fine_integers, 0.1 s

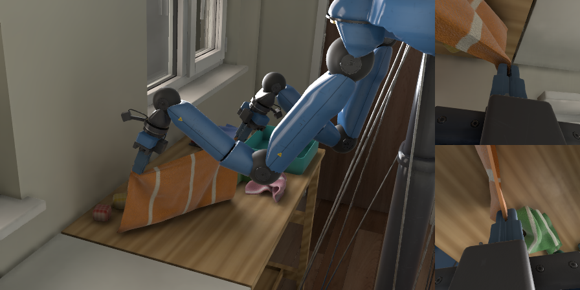R 443 9 237, 42 16 -89, 84 -44 32, 3. L 602 358 237, 34 12 -93, -10 99 9, 4. Base. Camera -154 1469 875, 39 -84 -39, -90 -43 4
44287,922,23661,24897,16054,6912,276,60178,35764,23739,-1242,27821,1478,393,0,0,0

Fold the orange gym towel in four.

42197,1531,21729,25180,16190,6325,0,58191,36372,21851,-1567,28157,1390,111,2,22,4
